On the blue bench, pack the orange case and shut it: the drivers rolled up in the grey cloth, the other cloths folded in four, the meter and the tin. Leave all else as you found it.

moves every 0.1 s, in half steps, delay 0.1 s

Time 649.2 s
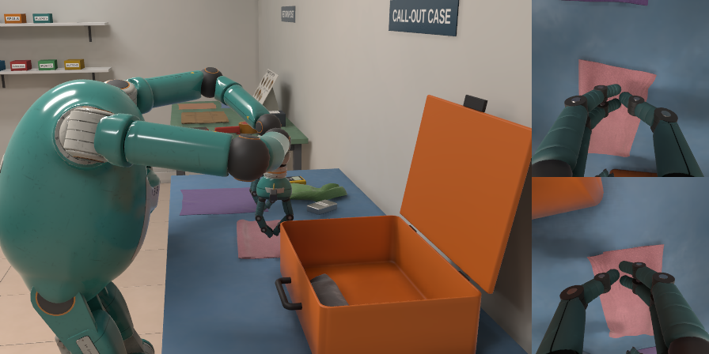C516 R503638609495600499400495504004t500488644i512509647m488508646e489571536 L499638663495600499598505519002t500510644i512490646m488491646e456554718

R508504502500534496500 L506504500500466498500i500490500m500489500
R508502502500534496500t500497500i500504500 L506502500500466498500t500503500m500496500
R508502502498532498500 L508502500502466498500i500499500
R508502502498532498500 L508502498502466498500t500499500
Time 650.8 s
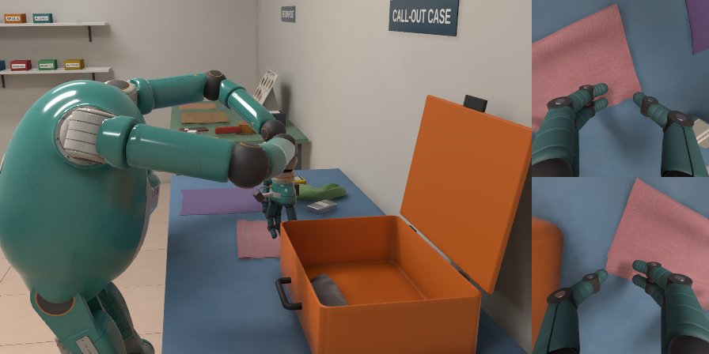C516 R510642611500600500453500588034t500474645i512525647m488525647e489575539 L505642663500600500533500594034t500526645i512475646m488475646e459556715

R508510502500534498500 L506508500500466500500
R508510502500534500500 L506510500500466500500
R508510500500534500500 L506510500500466500500
R506508500500532500500 L506510498500468500500e504500494
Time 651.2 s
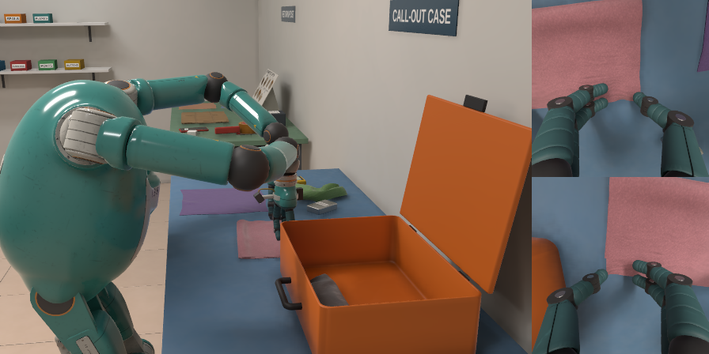C516 R511644612500600500477500597034t500474645i512525647m488525647e489577541 L506644663500600500507500600034t500526645i512475646m488475646e460557714

R504506500500520500500 L504506498500482500500e502496494
L502502500500494498500
hold
L498502500
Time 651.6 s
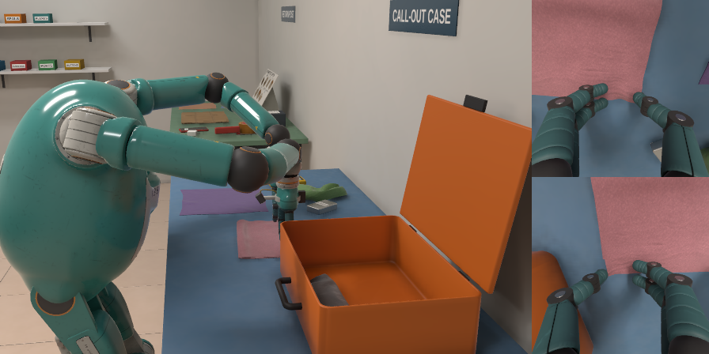C516 R512645612500600500493500600034t500474645i512525647m488525647e488578541 L508645662500600500492500600034t500526645i512475646m488475646e460557713

R500500502 L500500500
R500504502 L502504502
R498512504 L504512504
R498516506 L506514502500502502500
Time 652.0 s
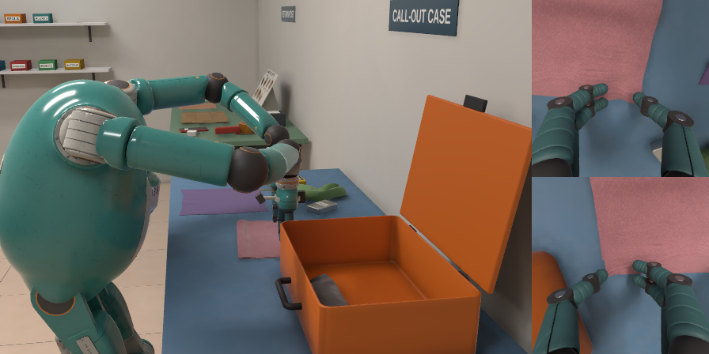C516 R512646612500600500492500600034t500474645i512525647m488525647e488578541 L507646663500600500492500600034t500526645i512475646m488475646e460557713

R498514506 L506514502
R498514506 L506512504
R498514506 L504512504
L502508502
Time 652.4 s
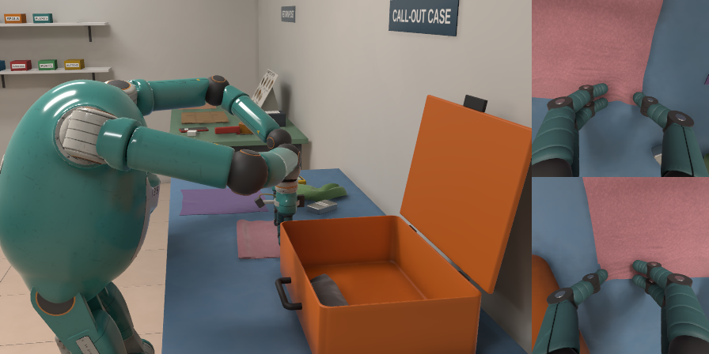C516 R512649613500600500492500600034t500474645i512525647m488525647e488580543 L509649664499600500493500600034t500526645i512475646m488475646e461559712

hold
hold
R500500500
R500502500 L500504500
R500506500 L500506500
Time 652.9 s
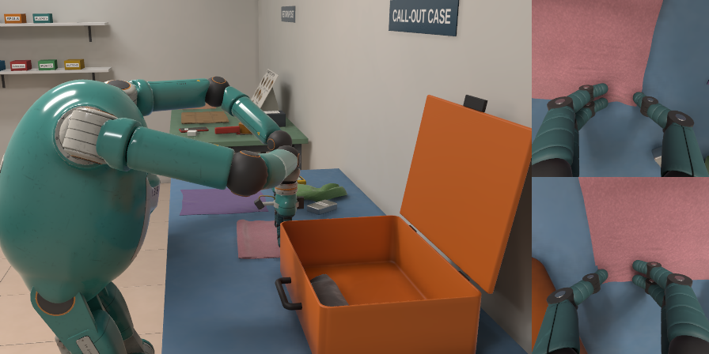C516 R511650614500600500492500600034t500474645i512525647m488525647e488581543 L509650664500600500493500600034t500526645i512475646m488475646e461560712

R500508500 L500506500
R500506500 L500508500
Ri500501500
R500508498m500501500 Li500499501
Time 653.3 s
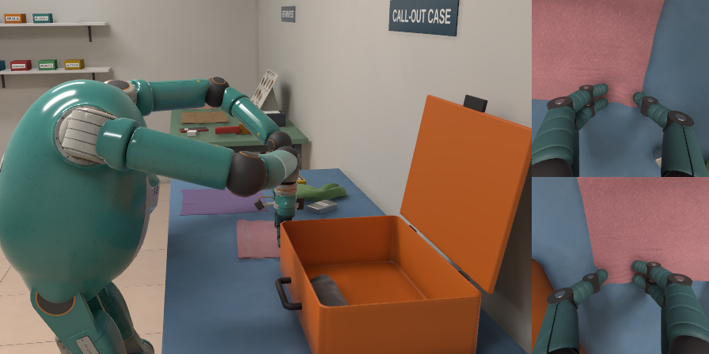C516 R511651614500600500492500600034t500474645i512524646m488524647e488581543 L509650664500600500493500600034t500527645i512476646m488475646e461561712

hold
R500506498 Li500498502m500499501
hold
Ri500502501 L500504502t500499500
Rm500502500
hold
Li500497502
hold
R500506500500498500500t500504500i500498501m500497500 Lt500496500i500503501m500504500
R500506502t500505500i500497501m500496500 L500506498t500495500i500505500m500505500
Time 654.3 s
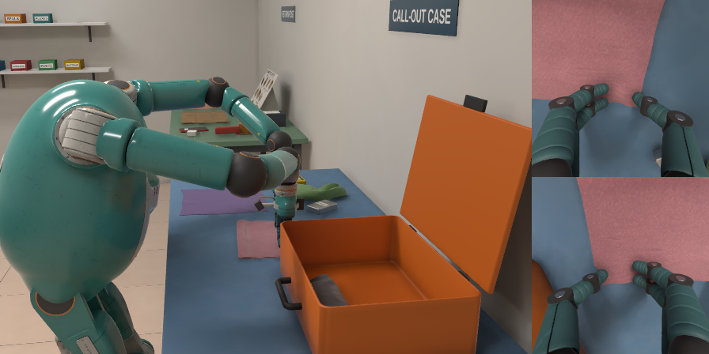C516 R511651614500600500492500600034t500474645i512524646m488525646e488581543 L509650664500600499493500600033t500526645i512476647m488475647e461561712

R500506504i500497501 L500506496t500495500i500505500m500505500
R500506506t500505500i500496500m500496500 L502506496t500495500i500505500m500505500
R500506506t500505500i500496500m500496500 L502506496t500495500i500505500m500505500
R500504506t500505500i500497501m500496501 L500506496t500495500i500504500m500505500
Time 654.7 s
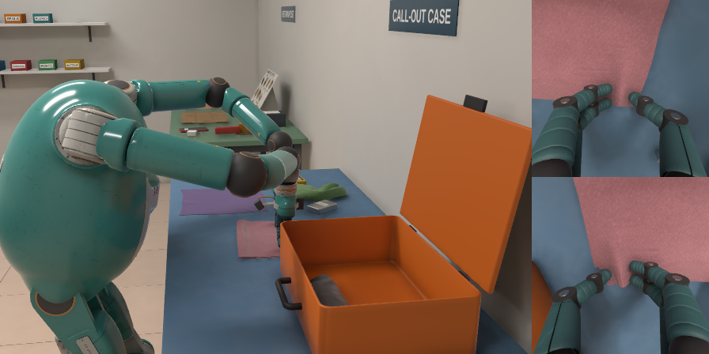C516 R511651615500600501491499600023t500480645i512520646m488520646e488581544 L509650662500600500493500600021t500519645i512482646m488481647e462561711

R498504506t500505500i500497501m500497501 L500504496t500495500i500504501m500505500
R498506506t500505500i500497501m500496500 L500506496t500495500i500503501m500505500
R498506506t500505500i500497501m500495500 L500506494t500495500i500504501m500505500
R498506506t500505500i500497501m500496500 L500506496t500495500i500504500m500505500
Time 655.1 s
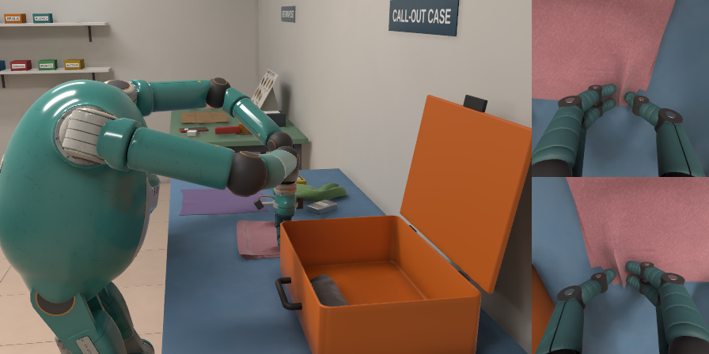C516 R511651616500600501491499600012t500486645i512515646m488515646e488581545 L509650661500600500493500600009t500514645i512487646m488487646e462561710

R500506506t500505500i500497501m500496500 L502506496500500500500t500495500i500504501m500505500
R500506504t500505500i500497501m500496500 Lt500495500i500503501m500505500
Rt500505500i500497501m500496501 L500506500t500495500i500503501m500504500
Rt500505500i500497501m500496501 Lt500495500i500504501m500505500
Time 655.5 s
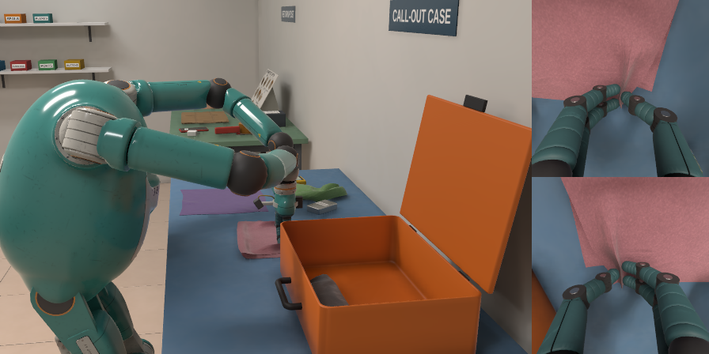C516 R511651618500600501491499600002t500491646i512510646m488510646e488582546 L510650660500600499493501600000t500508646i512492646m488492647e463561710

R500508498t500505500i500496501m500496501 Lt500494500m500505500
Rt500506500m500495500 Lt500498499i500500501m500506500
R500508498i500501500m500494499 Lt500496498i500501499m500505499
Rt500502499m500493499 Lt500488494i500508497m500509496
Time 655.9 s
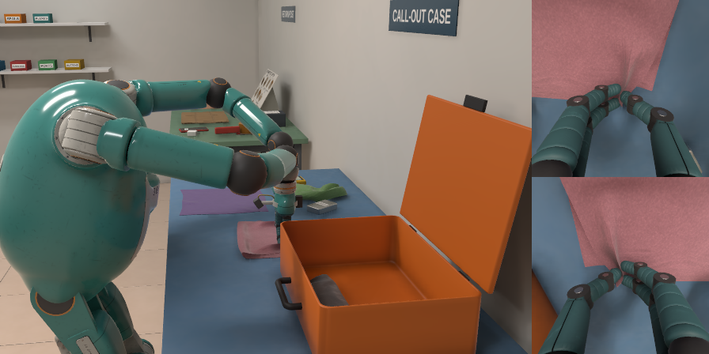C516 R511651618500600501491499600000t500493647i512508647m488507648e488581547 L510650660500600499493501600000t500508647i512493647m488494648e463561709

R500508498t500511494i500492497m500491496 Lt500479490i500514494m500514493
Rt500519490i500485495m500485493 Lt500474486i500518492m500518491
Rt500525486i500481492m500481490 Lm500518491
hold
Rt500524486
R500506496 L500506504
R500502496498502502500 L498502504
R498496496 L498496504
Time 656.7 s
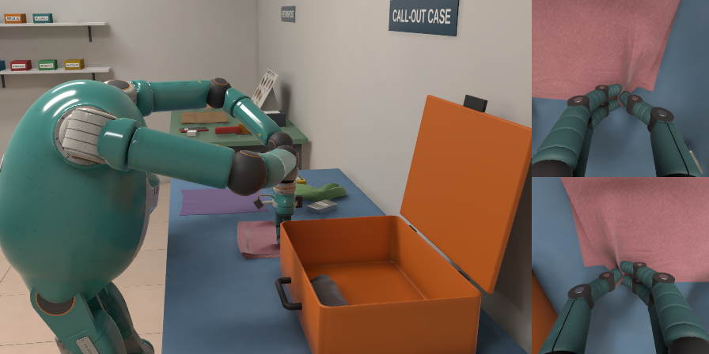C516 R511651618500600501491499600000t500494647i512507647m488506647e488581547 L510650660500600499493501600000t500506646i512494647m488494647e463561709

R498492496 L498492504502498500500
R500488496 L500488502
R498488496498502500500 L500488502
R496488496 L498490502
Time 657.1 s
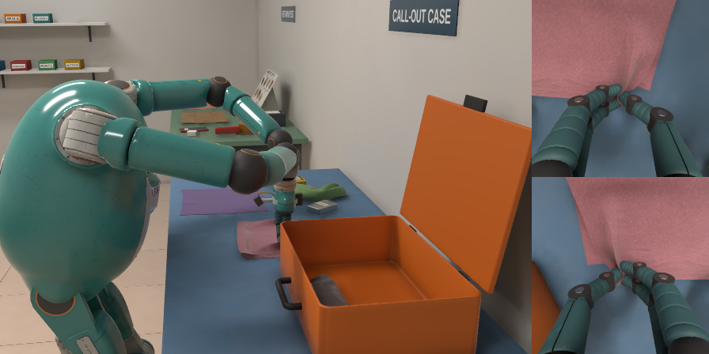C516 R511648617500600500492500600000t500494647i512507647m488506647e488580546 L509648660500600500492500600000t500506646i512495647m488494647e463560710

R492484498 L492486502
R488482497 L486482501
R484480497 L484480501
R484480495 L484480499
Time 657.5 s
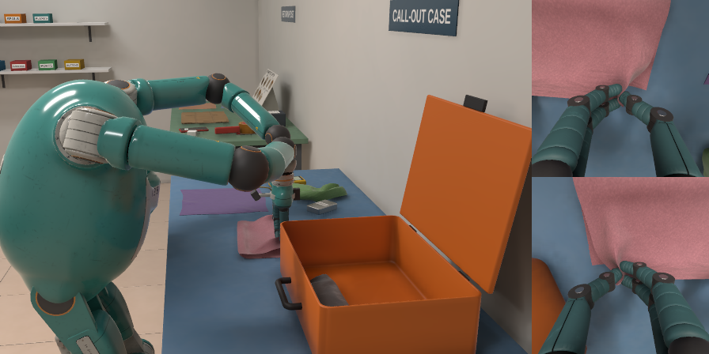C516 R509645617500600500493500600000t500495646i512507647m488506647e488579545 L507645660500600500492500600000t500506646i512495647m488494647e462558711

R484480495 L484480499
R484480497 L484480499
R484480497 L484480499
R484482497 L484480501
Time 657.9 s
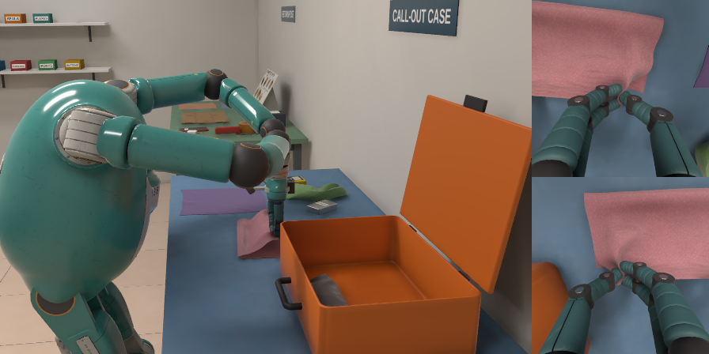C516 R505640616500600500493500600000t500495646i512507647m488506647e489576543 L504640659500600500492500600000t500506646i512495647m488494647e460555713

R490490497 L490488501
hold
hold
hold
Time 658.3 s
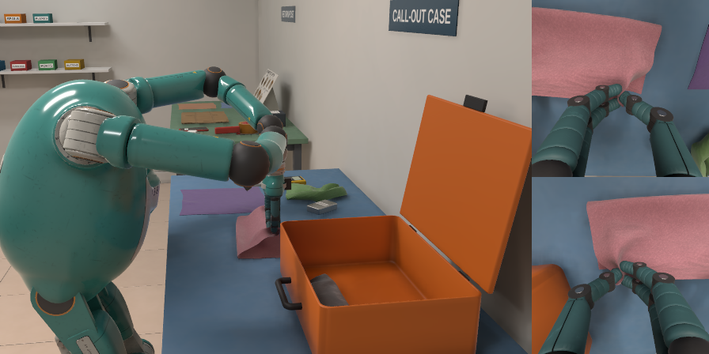C516 R503638616500600500493500600000t500495646i512507647m488506647e489575542 L502638659500600500492500600000t500506646i512495647m488494647e459553714

hold
hold
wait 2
R498508500500498500500 L502508500
R494516502500494500500 L506516500
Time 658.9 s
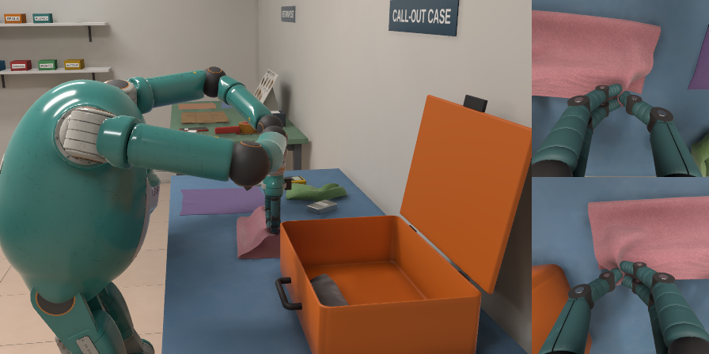C516 R503638616500600500493500600000t500495646i512507647m488506647e489575542 L502638659500600500492500600000t500506646i512495647m488494647e459553714

R490520501500494500500 L508520500
R492520502500496500500 L508518500
R496518500 L504516500
R500516500500498500500 L502516500
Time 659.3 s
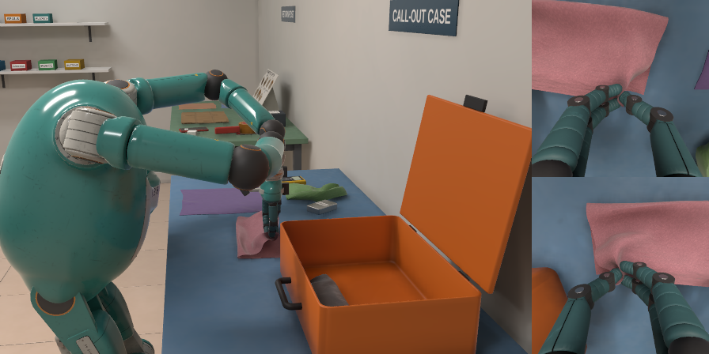C516 R502642616500600500489500599000t500495646i512507647m488506647e489577543 L504642659500600500492500600000t500506646i512495647m488494647e460555713

R502516500 L504516500
R502518500 L504516500
R502518500 L504516500
R502516500 L504516500
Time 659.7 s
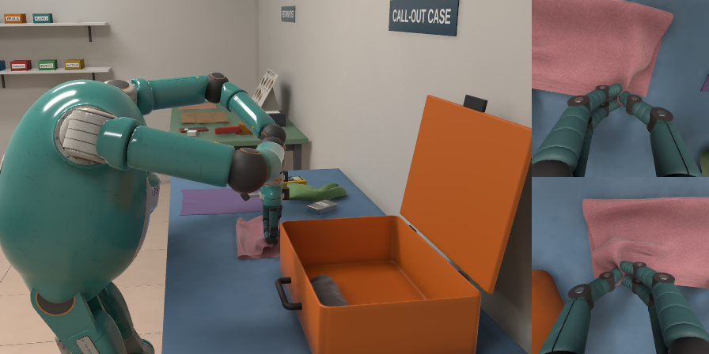C516 R502645616500600500488500599000t500495646i512507647m488506647e488579543 L504645659500600500492500600000t500506646i512495647m488494647e461557712

R502516500 L504516502
R502514500 L502516502
R502508500
L500502500
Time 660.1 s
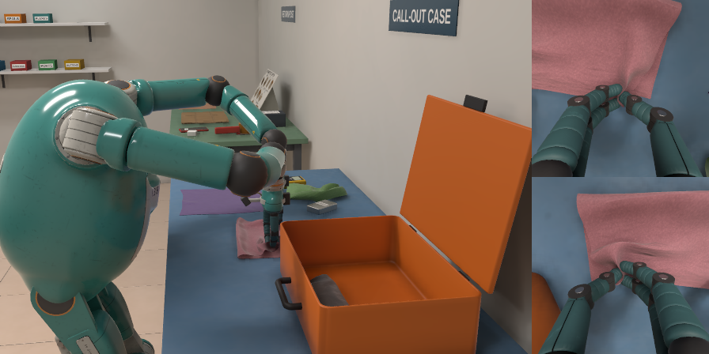C516 R503648617500600500488500599000t500495646i512507647m488506647e488581543 L505648659500600500492500600000t500506646i512495647m488494647e461559712

R500502498
hold
Ri500483492 Lt500477487i500516492
Rt500513491i500492495m500491494 Lt500487492i500507495m500509494
R500500498t500492497i500508499m500508498 L500500502t500507497i500491499m500491498
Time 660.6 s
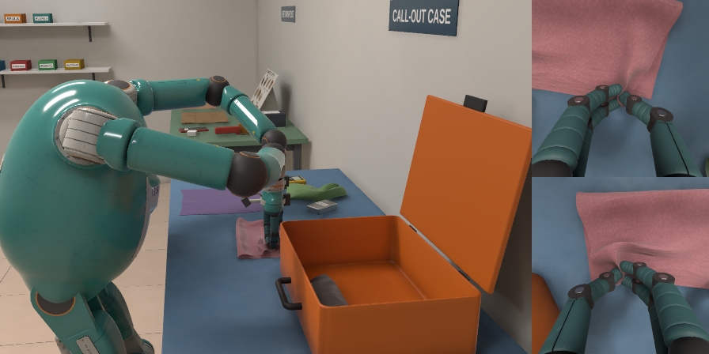C516 R503649616500600500488500599000t500494646i512507647m488506647e488581543 L505648659500600500492500600000t500506646i512495647m488494647e461559712

R500500494t500478499i500520500m500520499 L500500506t500521499i500479500m500480499
R500500492t500475500i500522500m500522500 L500500508t500524500i500477501m500478500
R500500494t500482501i500516501m500517501 L500502506i500483501m500483501
R500498496t500493500i500507500m500507500 L500500506t500508500i500493500m500493500
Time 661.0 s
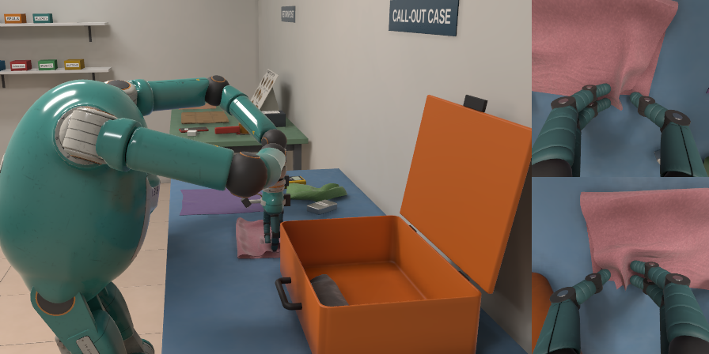C516 R503649615500600500488500599033t500474645i512525646m488524646e488581542 L505648660500600500492500600032t500525645i512476647m488476646e461559712

R500498494 L500500506t500502500m500498500
R500498494 L498498506
R500498492 L498496508
R502496492 L500494508
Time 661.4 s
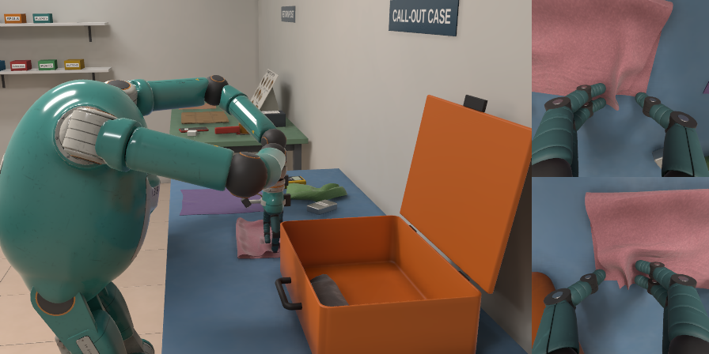C516 R503648614500600500488500599040t500471645i512528646m488528646e488581541 L505648662500600500492500600041t500530645i512472646m488472646e460559713

R502492494 L500492504
R500488496 L500490504
R500484498 L500484502
R500482500 L500480500
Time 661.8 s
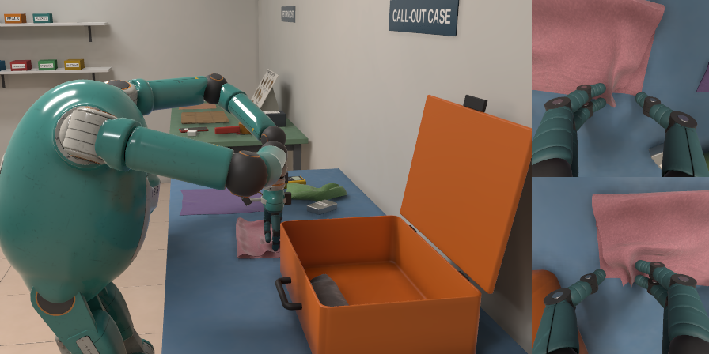C516 R503646613500600500488500599040t500471645i512528646m488528646e488580540 L504646663500600500492500600040t500530645i512472646m488472646e459558714

R500486500
L500496500
hold
hold
R496482500500494500500 L486482501
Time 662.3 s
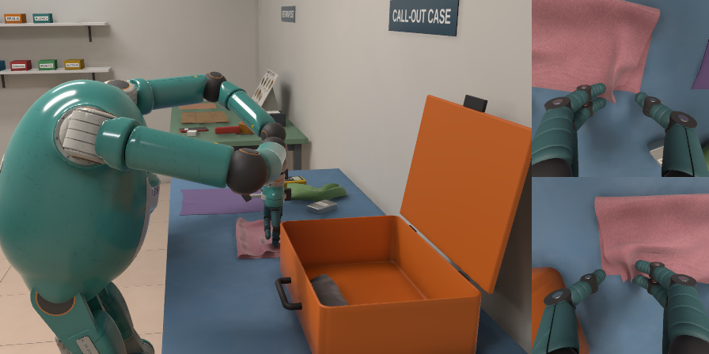C516 R503644613500600500488500599040t500471645i512528646m488528646e488579539 L504644663500600500492500600040t500530645i512472646m488472646e459557715

R490462499500486500500 L474462500
R488452499500484500500 L470454500e483464517
R488454499500484500500 L468456502500500500500
R490456499500482500500 L468456502
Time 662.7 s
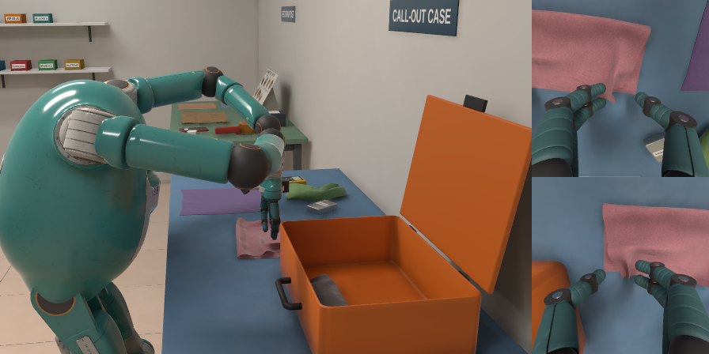C516 R502637612500600500480500598040t500471645i512528646m488528646e489575538 L500637663500600500492500600040t500530645i512472646m488472646e456552718

R490458499500484502500 L472458500
R492474500 L482474501
R498492500
R500500500498500500500
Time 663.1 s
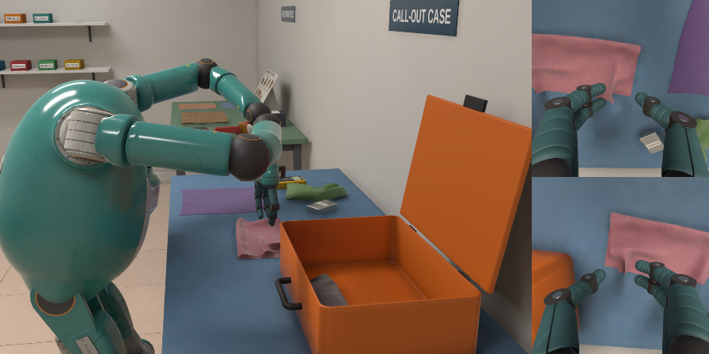C516 R500629612500600500470500595040t500471645i512528646m488528646e489571538 L494629663500600500492500600040t500530645i512472646m488472646e452547721

hold
R502504502t500503500i500496500m500497500 L502502498t500496500i500504500m500504500
R506518506500504500500t500504500m500496500 L512518493i500505500
R509534513500510500500t500504500i500496500 L523536489t500495500m500505500
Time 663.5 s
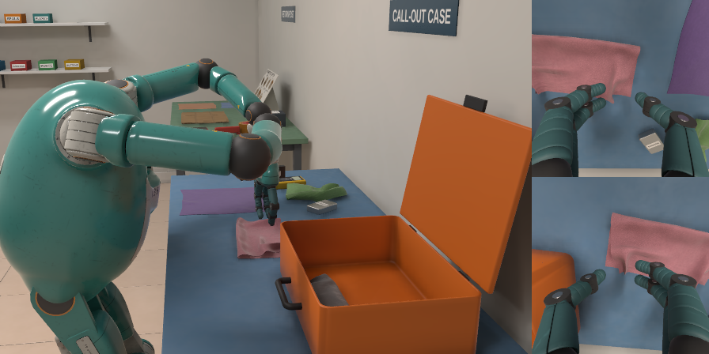C516 R500629612500600499470501595040t500471645i512528646m488527646e489571538 L494629663500600500492500600039t500529645i512472646m488472646e453547721

R513542515500512500500t500504500i500496500m500496500 L527542488t500499500i500501500m500501500
R515542515500512498500t500505499 L529540488t500494499i500504499m500504499
R513542515500510498500t500502500 L529542488t500498500i500502500m500502500
R511540513502510500500t500506498i500495499m500496499 L527540488t500493498i500505499m500505499
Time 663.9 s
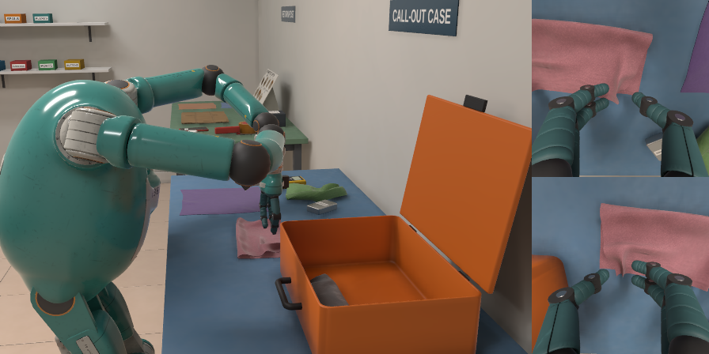C516 R502637615500600499478501598030t500476645i512523646m488523646e489575542 L500637661500600500492500600031t500525645i512477646m488477646e458552716

R508530508t500499500i500501500m500501500 L516530493t500501501i500500501m500500501
R502520502500502498500t500505499i500496499m500496499 L504520498
R500516500t500497502i500501501m500501501 L500514500
R498516500500500500500 L500516500
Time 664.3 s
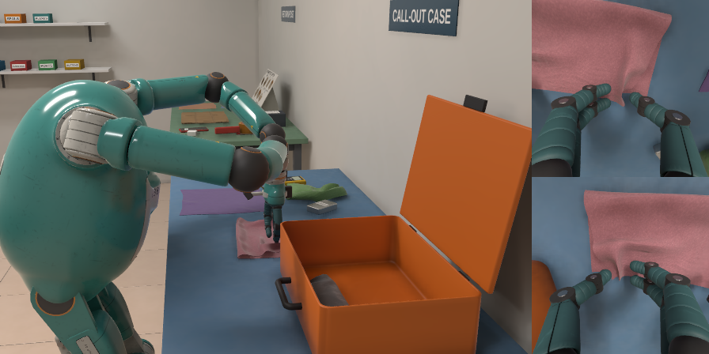C516 R504644617500600500483500598025t500479644i512521646m488521646e489579544 L504644659500600500492500600026t500522645i512479647m488479647e460557713

R500516500i500502501 L500516500
R502516500 L500516500
R500516500 L500514500
R500514500 L500514500
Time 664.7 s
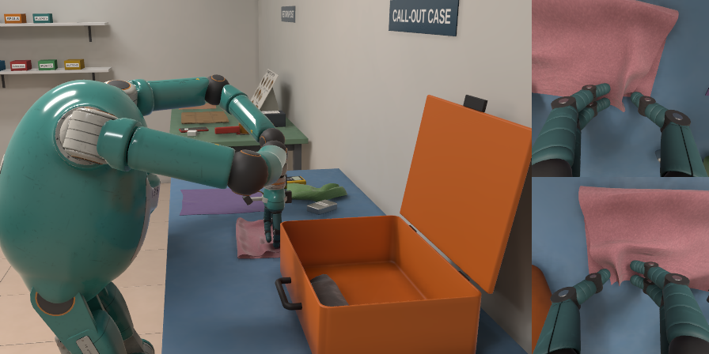C516 R504648617500600500483500598028t500477646i512522647m488521647e488581544 L504648659500600500492500600028t500523646i512478647m488478647e461559713

R500508500
hold
L500500500
hold
Rt500505500i500495500m500496500 Lt500495500i500505500m500505500
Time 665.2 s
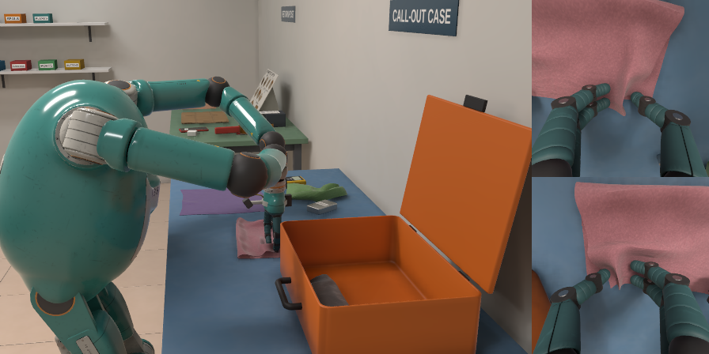C516 R504650617500600500483500598028t500477646i512522647m488521647e488582544 L504649659500600500492500600028t500523646i512478647m488478647e461560712

Rt500506500m500495500 Lt500494500i500506500
Rt500506500i500495500m500495500 Lm500506500
Rt500506500i500494500m500495500 Lt500494500i500506500m500506500
Rt500506500i500495500m500495500 Lt500494500i500506500m500506500
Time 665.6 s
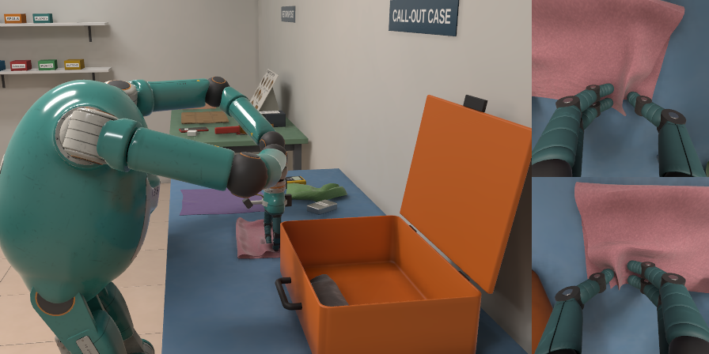C516 R504650617500600500483500598017t500483646i512517647m488517647e488582544 L504649659500600500492500600017t500518646i512483647m488483647e461560712

Rt500506500i500494500m500495500 Lt500494500i500506500m500506500
Rt500506500i500494500m500495500 Lt500494500i500506500m500506500
Rt500506500i500494500m500495500 Lt500494500i500506500m500506500
Rt500506500i500494500m500495500 Lt500494500i500506500m500506500
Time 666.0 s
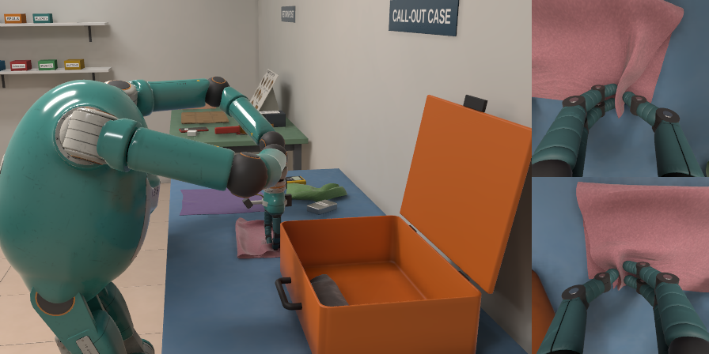C516 R504650617500600500483500598004t500490646i512511647m488511647e488582544 L504649659500600500492500600004t500511646i512490647m488489647e461560712

Rt500506500i500494500m500495500 Lt500494499i500507499m500507499
Rt500507499i500492499m500494500 Lt500495499i500508499m500508499
Rt500505499i500491498m500493499 Lt500496498i500507498m500504498
Rt500503498i500495497m500492498 Lt500488494i500510495m500510495
Rt500506498i500493497m500495498 Lt500479490i500517492m500517492
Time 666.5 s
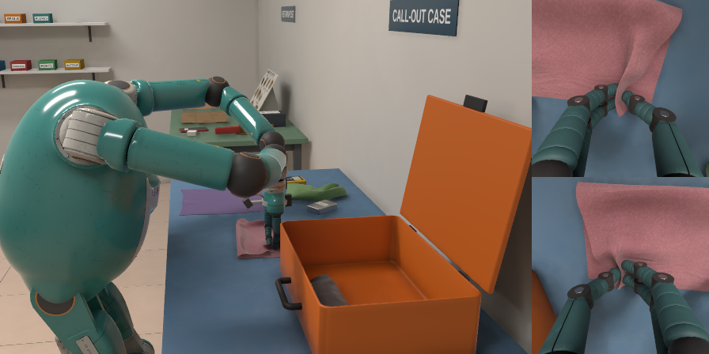C516 R504650617500600500483500598000t500492648i512509649m488509649e488582545 L504649659500600500492500600002t500510647i512492649m488491648e461560712

Rt500514494i500487495m500490496 Lt500474486i500521489m500522490
Rt500521489i500481492m500484492
Rt500526485i500477489m500479489
hold
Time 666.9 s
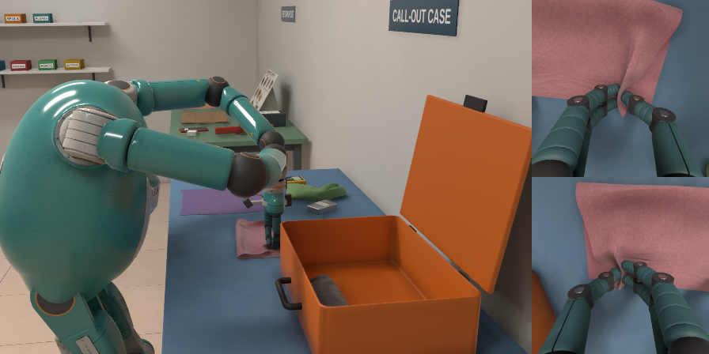C516 R504650617500600500483500598000t500493647i512509649m488508648e488582545 L504649659500600500492500600000t500509647i512492648m488491648e461560712

hold
Rm500480490
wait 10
R496490498 L494492502
R490478495 L490482499e496480504
R488472495 L490476499
R488474497500498500500t500523486 L488474499
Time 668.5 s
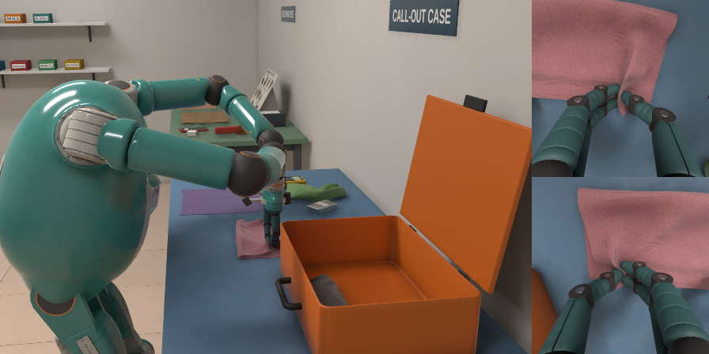C516 R503648617500600500483500598000t500495646i512508648m488508648e488581544 L502647658500600500492500600000t500509647i512492648m488491648e461558713

R482476497498494500500 L482476499500502500500
R478474495498492500500 L478474499500506500500
R476474495500490502500 L476474499502508500500
R474474494500490502500 L476474497502508500500
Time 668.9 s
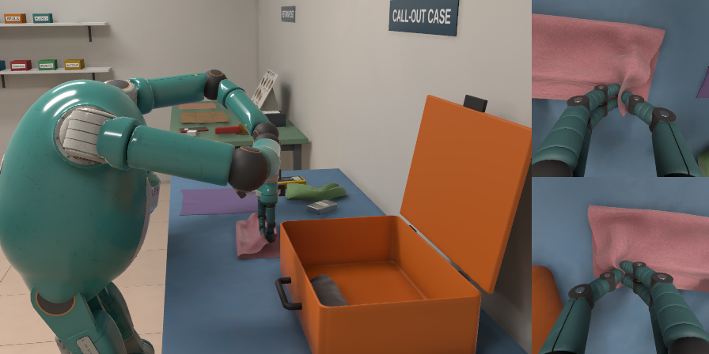C516 R499642617501600500479500598000t500495646i512507648m488508648e488578543 L499642658500600500494500600000t500509647i512492648m488491648e459554715

R476476497500490500500 L476474497500508500500
R476476497500490500500 L476474499500508500500
R476476497498490500500 L476474499500508500500
R476476497498490500500 L476474499500508502500
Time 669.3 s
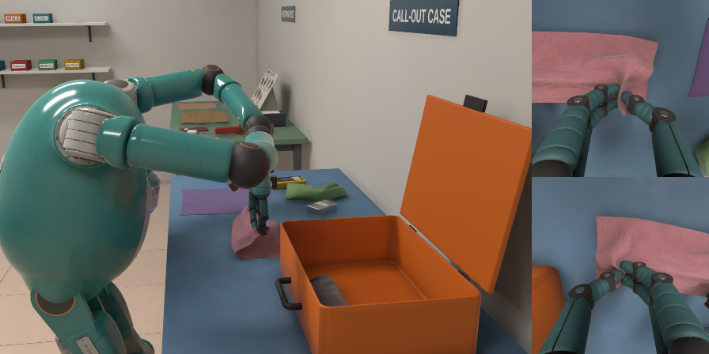C516 R494636616500600500471500596000t500495646i512508648m488508648e489575541 L493636657501600500500500600000t500509647i512492648m488492648e457551717

R476476497500490502500 L474476496502508502500
R476476495500490502500 L476478497502508500500
R474484494500490500500 L474484496500508500500
R472494496500488500500 L472492496500508500500
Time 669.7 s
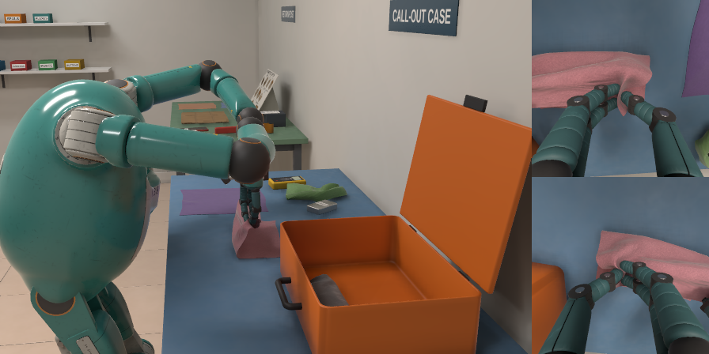C516 R488631615500600500464500593000t500495646i512508648m488508648e489573540 L488631656500600500507500600000t500509647i512492648m488492648e455548719

R472498496498488500500 L472498498500508500500
R472498496498488500500 L472498498500506500500
R472498496500488500500 L472498496500506500500
R470498496500488502500e502494500 L472498496500508500500
